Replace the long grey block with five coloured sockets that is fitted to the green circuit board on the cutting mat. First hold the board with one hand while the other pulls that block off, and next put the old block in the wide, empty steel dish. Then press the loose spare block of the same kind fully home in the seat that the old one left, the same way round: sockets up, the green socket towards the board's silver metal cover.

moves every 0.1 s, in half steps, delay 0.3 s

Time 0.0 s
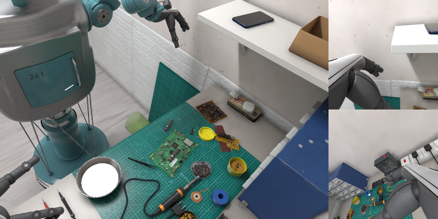C548 R448615297573521565555538426096t515488623i521606624m504606625e365649322 L524603438558580486467508406096t515512623i521394624m504394625e490543486

hold
Lm500502500
Li498500500m500519499
Li496500500m500544485
Li495500500m501554462
Lm502540457
Li498500500m502517470
Lm501504488
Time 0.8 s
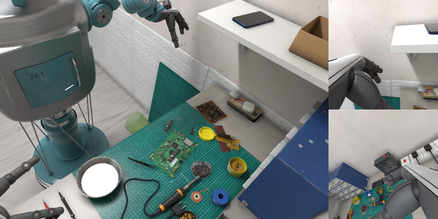C548 R448615297573521565555538426096t515488623i521606624m504606625e365649322 L524603438558580486467508406080t515512623i517394624m504440608e490543486

Lm500501494
Lm500500495
L500502500
L499508499496500504500
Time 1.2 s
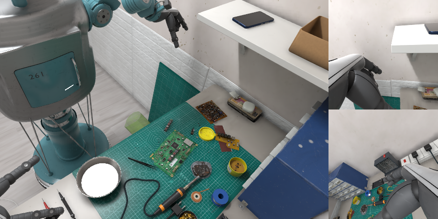C548 R448615297573521565555538426096t515488623i521606624m504606625e365649322 L524603438558580486467508406072t515512623i516395624m506457578e490543486

L496518496489498509500
L494528492482496513500e503510511
L491538486475494521500e503512514
L485548481469492525500e508522521
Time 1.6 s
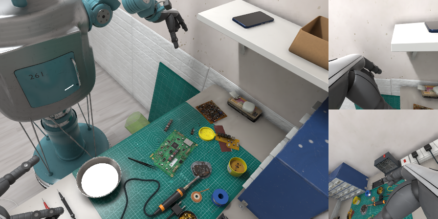C548 R448615297573521565555538426096t515488623i521606624m504606625e365649323 L524605437556582484467504406072t515512623i516394624m506456574e491545487

L481556474460488531500e512530525
L473560464452484537500e514536529
L465556452445482542500e517542532
L458552442441478546500e518550533
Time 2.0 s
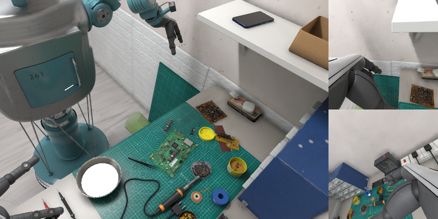C548 R448616297573521565555538426096t515488623i521606624m504606625e365649322 L520615432542585468475477406072t515512623i516394624m506456574e492549491

L455544431436474552500e518556533
L453530418430468558500e518564530
L454512409428462561500e520570529
L460494401425456567500e521576525
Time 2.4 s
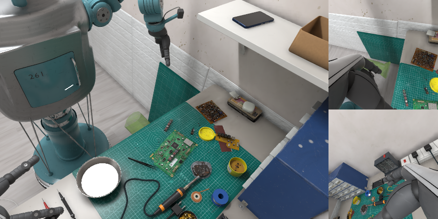C548 R448616297573521565555538426096t515488623i521606624m504606625e365649323 L511626419523575438504436423072t515512623i515394624m506456574e496558497

L473474399425452572500e521580522
L486458403425450578500e520586516
L505446409427446582500e519590512
L526442418431442586500
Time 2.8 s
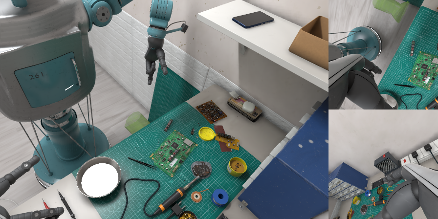C548 R448615297573521565555538426096t515488623i521606624m504606625e365649322 L503624398518544412557422473072t515512623i515394624m506456574e500573502

L547444429437440589500
L564454442440440592500
L576472456446442594500
L583494465453442595500
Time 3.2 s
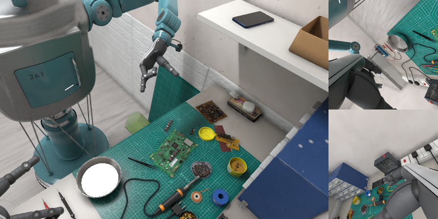C548 R448616297573521565555538426096t515488623i521606624m504606625e365649322 L508611381539516409590473534072t515512623i515394624m506456574e504591502

L584518471460444594500
L577544476467446592500
L564566480475448589500e507576454
L550582484482452584500e504568452
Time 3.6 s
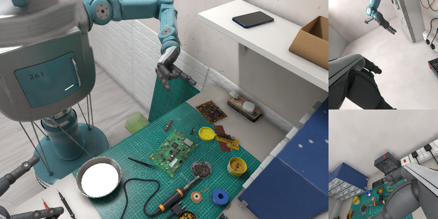C548 R448615297573521565555538426096t515488623i521606624m504606625e365649322 L526610374563523426560546565072t515512623i515394624m506456574e507609497

L533594484488456578500e502560450
L515602487493458572500e501554449
L498602487499462567500e499548448
L485598489504466561500e499542450
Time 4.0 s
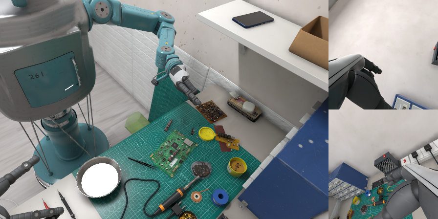C548 R448615297573521565555538426096t515488623i521606624m504606625e365649323 L537627371562554443497574567072t515512623i515394624m506456574e508623487

L476590491506470552500e498536452
L469580493509474544500e497530456
L466570496511478538500e497524462
L467558497511482532500e497518468
